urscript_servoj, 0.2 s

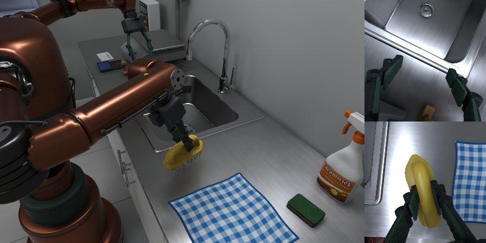R joints 3 97 7 112 -93 76 4, 477 -465 1028, 35 -6 -93, 33 -92 19, 25. L joints 68 74 -49 115 104 -76 158, 573 209 1044, 9 -41 -91, -98 -21 0, 90. Torso joints 394. Camera 209 -1008 1568, 35 72 -60, 90 -44 0
servoj([0.0565, 1.6992, 0.1159, 1.9629, -1.6217, 1.3218, 0.0672]) # right
rq_move(209) # right
servoj([1.1790, 1.2872, -0.8497, 2.0158, 1.8175, -1.3281, 2.7626]) # left
rq_move(90) # left
set_torso([0.394])

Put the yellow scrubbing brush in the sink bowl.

servoj([0.1849, 1.6986, -0.0054, 1.9759, -1.6301, 1.3295, 0.1031]) # right
rq_move(254) # right
servoj([1.1785, 1.2867, -0.8497, 2.0145, 1.8179, -1.3281, 2.7612]) # left
